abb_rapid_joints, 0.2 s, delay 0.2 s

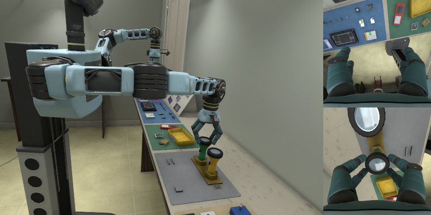R joints 95 10 -103 55 101 -83 -137, 581 -62 120, 0 0 -100, -100 -3 0, 45, tips 19 -30 131, 19 31 131, -19 31 131, -19 -31 131. L joints 22 120 -6 110 -57 97 -75, 345 424 324, 0 0 -100, 0 -100 0, 112, tips 19 66 131, 19 -66 131, -19 -66 131, -19 66 131. Torso joints 723. Base. Camera 364 -744 467, 4 95 -31, 100 -2 7
T_ROB_R: MoveAbsJ [94.9,9.5,-103.4,55.3,101.2,-82.6,-137.2], vmax, fine, tool0;
T_ROB_R: g_MoveTo 45.3;
T_ROB_R: Set_thumb [18.5,-30.4,130.8];
T_ROB_R: Set_index [18.6,31.0,131.1];
T_ROB_R: Set_middle [-18.6,31.0,131.2];
T_ROB_R: Set_ring [-18.6,-30.8,131.2];
T_ROB_L: MoveAbsJ [22.1,119.8,-5.7,110.1,-57.4,96.8,-75.3], vmax, fine, tool0;
T_ROB_L: g_MoveTo 111.7;
T_ROB_L: Set_thumb [18.6,66.1,131.0];
T_ROB_L: Set_index [18.6,-66.1,131.0];
T_ROB_L: Set_middle [-18.6,-66.1,131.0];
T_ROB_L: Set_ring [-18.6,66.1,131.0];
Set_torso [723.2];
Set_base [0.0,0.0,0.0];

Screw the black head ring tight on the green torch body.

T_ROB_R: MoveAbsJ [94.9,9.6,-103.4,55.3,101.2,-82.6,-137.0], vmax, fine, tool0;
T_ROB_R: g_MoveTo 25.4;
T_ROB_R: Set_thumb [18.6,-19.9,129.0];
T_ROB_R: Set_index [18.6,15.5,128.0];
T_ROB_R: Set_middle [-18.6,15.5,128.1];
T_ROB_R: Set_ring [-18.6,-15.3,128.0];
Set_base [-0.2,0.1,0.0];
